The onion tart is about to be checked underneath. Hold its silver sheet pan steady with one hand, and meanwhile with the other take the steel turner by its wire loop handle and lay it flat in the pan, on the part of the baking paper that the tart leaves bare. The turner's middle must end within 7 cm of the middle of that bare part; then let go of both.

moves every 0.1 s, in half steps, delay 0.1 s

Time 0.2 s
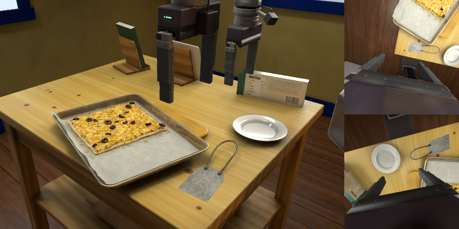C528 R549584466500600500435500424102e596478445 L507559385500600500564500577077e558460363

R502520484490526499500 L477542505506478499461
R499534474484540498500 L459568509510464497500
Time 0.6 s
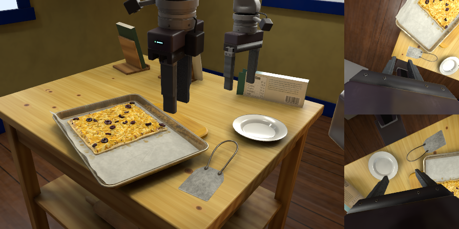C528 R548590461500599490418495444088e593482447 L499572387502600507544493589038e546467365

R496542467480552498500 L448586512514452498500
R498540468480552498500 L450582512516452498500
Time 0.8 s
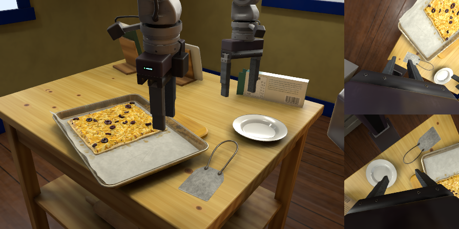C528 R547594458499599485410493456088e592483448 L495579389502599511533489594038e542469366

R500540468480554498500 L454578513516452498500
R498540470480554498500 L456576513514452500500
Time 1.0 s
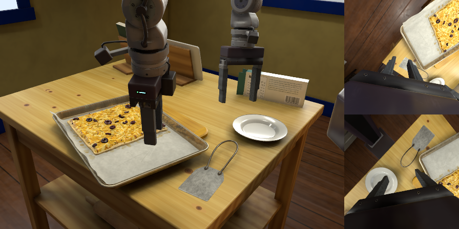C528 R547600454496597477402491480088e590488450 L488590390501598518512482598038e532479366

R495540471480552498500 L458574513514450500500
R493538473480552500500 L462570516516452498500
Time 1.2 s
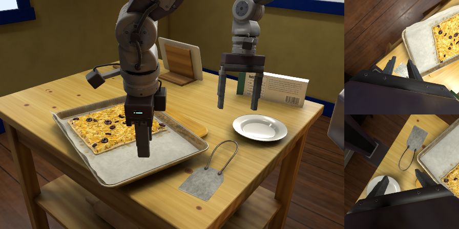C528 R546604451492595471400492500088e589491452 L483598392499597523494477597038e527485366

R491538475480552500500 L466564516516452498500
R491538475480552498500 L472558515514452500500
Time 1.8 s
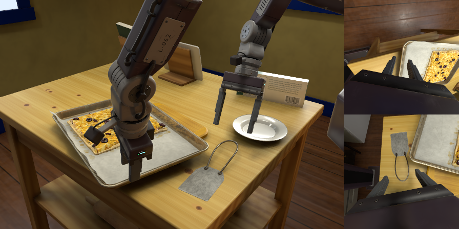C528 R543615444476589461413499550088e586499455 L476615396489594533451466580038e519499365

R498506496496512500500 L500506504504488500500
R500502498498504500500
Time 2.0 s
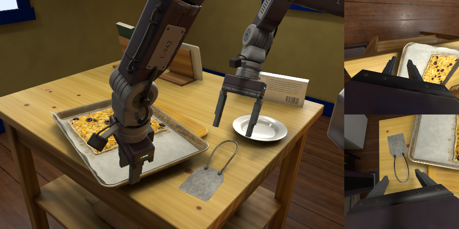C528 R542616444475589461416500554088e586499456 L475616396488593534448465578038e519499365

L502498500
R504498500
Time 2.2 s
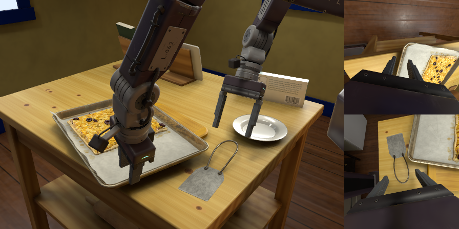C528 R542616444475589461416500555088e586499456 L475616397487593534447464577038e519499365

hold
hold
hold
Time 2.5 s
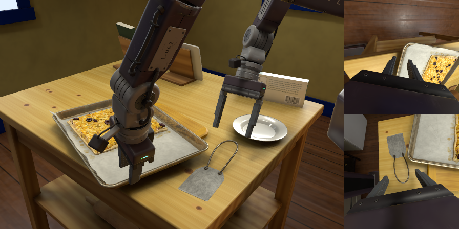C528 R542616444475588461416500554088e586499456 L475616397487593534447464577038e519500365

R504498498 L506496501
R506496499
hold
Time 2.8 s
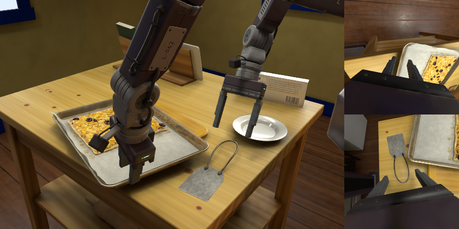C528 R542616444475588461416500554088e586499456 L476616397487593534447464577038e519499365

hold
R502500500 L504500502
R498510496 L501512506
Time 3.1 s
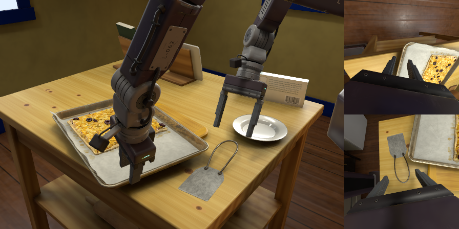C528 R543616444475588461416500554088e586499456 L476616397487593534447464577038e519499366

R495522491 L497526510
R490540483498500502500 L494538515
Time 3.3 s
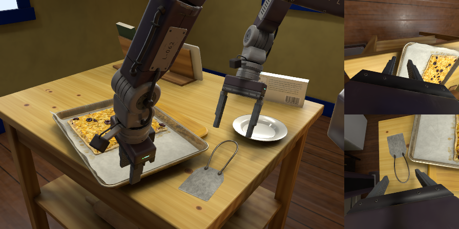C528 R542617443475588461416500554088e586500456 L476617397487593534447464577038e519500366

R485550476 L494542517
R487550476 L496534514
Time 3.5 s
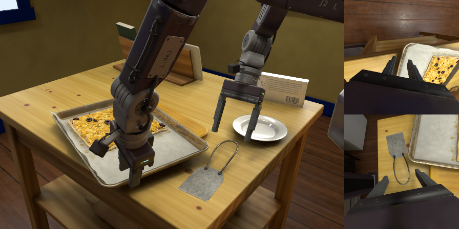C528 R541622441474588460416500554088e583506455 L475622399488593534447464577038e517507368

R490540481 L499520508500500502462
R495526487
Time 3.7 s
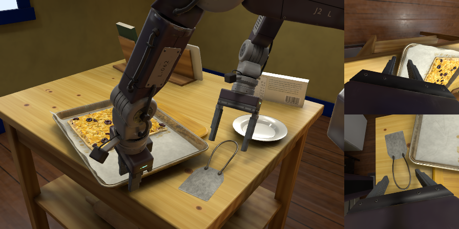C528 R539626439475588460416500554088e582509454 L474625400488593534447465577038e517508368

R499514492 L506500501
L504498500
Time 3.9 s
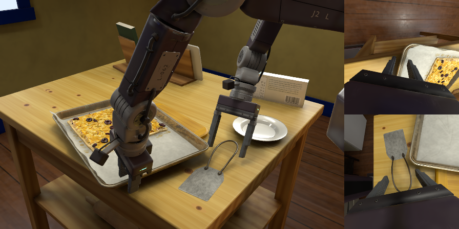C528 R538630437474588460416500554088e581512453 L474626401487593534448464577021e517509369

hold
hold
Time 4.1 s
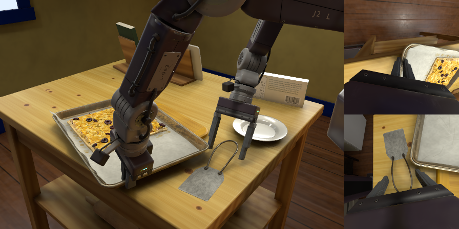C528 R538630437474588460416500554088e580512453 L474627401487593535448464577010e516509369

R502500502500500500460
R502500500500500500460
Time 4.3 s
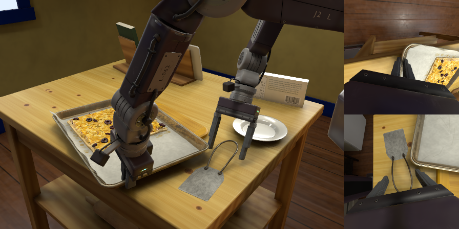C528 R538630437474588460416500554088e580513453 L474627401486593535448463577010e516509368

R502498500500500500460
L506498501498500498500
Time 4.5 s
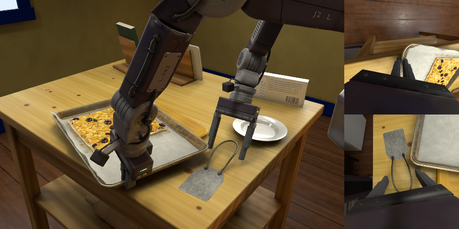C528 R538630437474588460416500554088e580513453 L474627401486593535448463577010e516509368

R502498500500500500460
R502498500500500500490 L506498501
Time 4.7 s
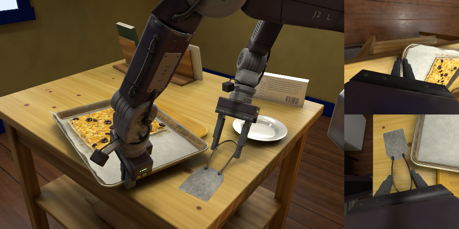C528 R538630437474588460416500554060e580513453 L474627401486593535448463577010e516509368

R504498500500500500490
R504492498500500500490
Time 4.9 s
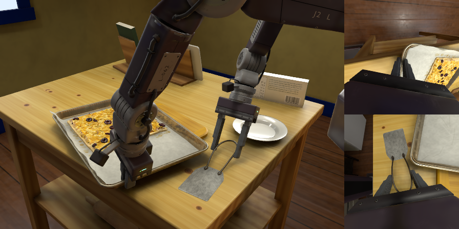C528 R538630437474588460416500554060e580513453 L473627401486593535448463577010e516509368

R502482496
R501464494
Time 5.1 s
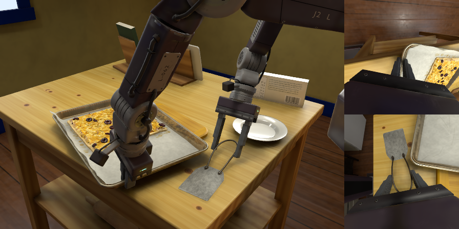C528 R538629437475588461416500554060e581511452 L473627401486593535448463577010e516509368

R499450492
R499454492500502502500
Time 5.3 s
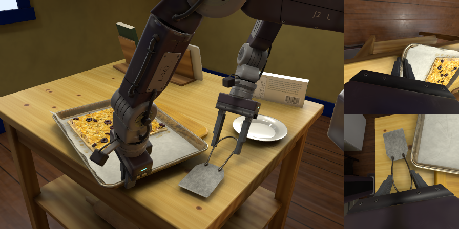C528 R538624436474588461416500555060e581506451 L473627401486593535448463577010e516509368

R499466494
R498480498498502500500
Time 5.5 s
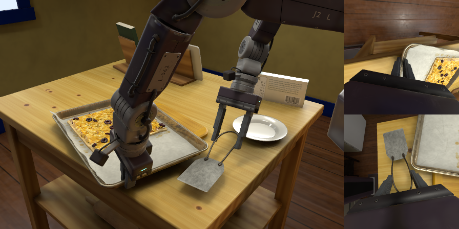C528 R537621435473588461417499555060e582504451 L473627401486593535448463577010e516510369

hold
R502498500
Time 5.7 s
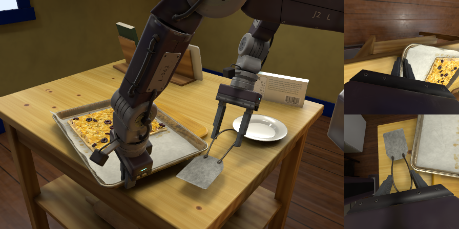C528 R537619435474588461417500556060e582503450 L473627401486593535448463577010e516509369

hold
hold
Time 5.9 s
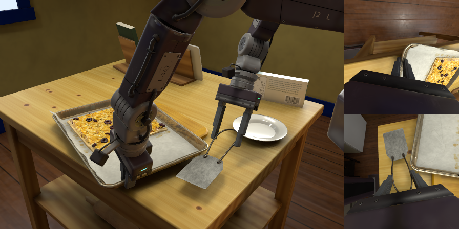C528 R537619435474588461417500556060e582503450 L473627401486593535448463577010e516509369

R496486502500502502500
R484472502500508502500
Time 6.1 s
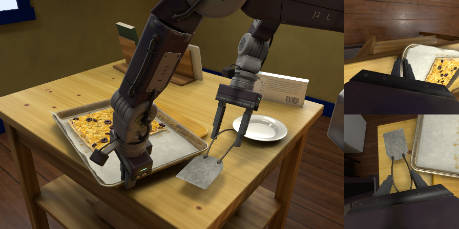C528 R536619435473588461417500556060e582502450 L473627401486593535448463577010e516509369

R458468511500522500500
R433476522500534500500
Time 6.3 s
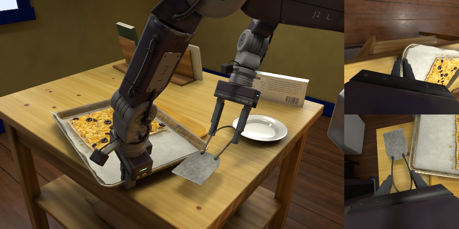C528 R532615436471588463421500562060e583500449 L473627401486593535448463577010e516509369

R418488529500540502500
R414500530500542502500
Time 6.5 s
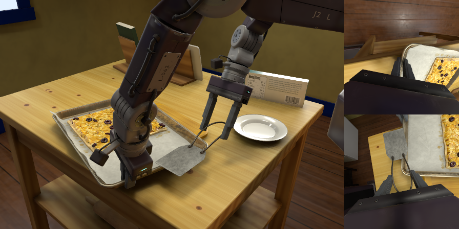C528 R524614439466588468431500572060e581502448 L473627401486593535448463577010e516509369

R410506526500540502500
R409510519500534502500
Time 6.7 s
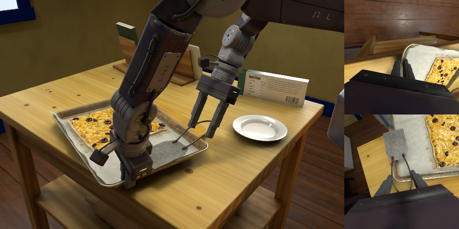C528 R515615442462588473442501582060e579506447 L473627401486593535448463577010e516509369

R412522508500524502500
R422532497500514504500
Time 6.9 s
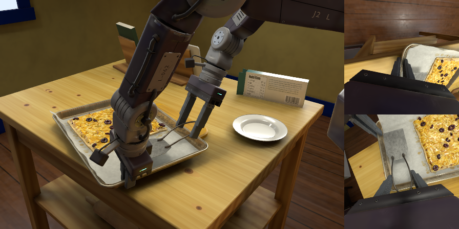C528 R505617443460589476450501587060e577513445 L473627401486593535448463577010e516509369

R448534494
R474530495
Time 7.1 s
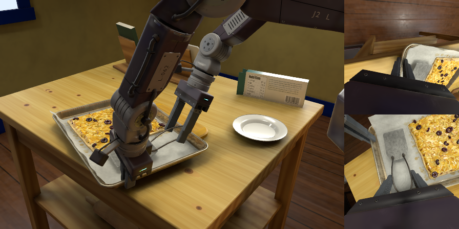C528 R499621442459588477452501588060e576522443 L473627401487593535448463577010e517509369

R492522497
R500516500
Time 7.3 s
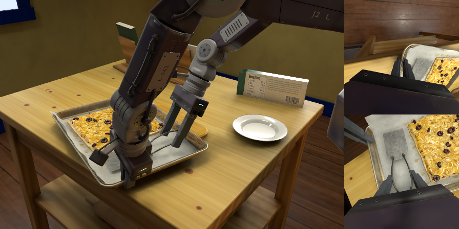C528 R498624442459588477452500588060e575525443 L473627401487593535448463577010e516509369

R502508500
R504504500
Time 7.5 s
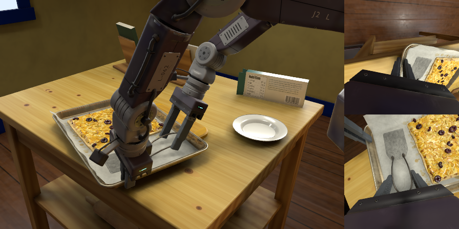C528 R497625442458588477452500588060e575527443 L473627401486593535448463577010e516509369

hold
hold
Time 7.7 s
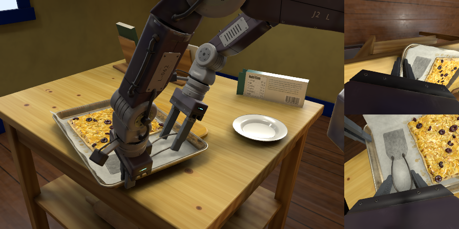C528 R497625442458588477452500588060e575527443 L473627401486593535448463577010e516509369

hold
R504500500502502500518
hold
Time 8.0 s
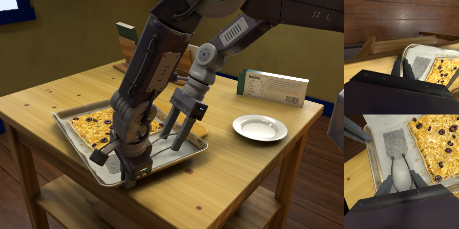C528 R497625442458588478453500588060e575527443 L473627401486593535448463577010e516509369

R504500500500500498500
R504498500
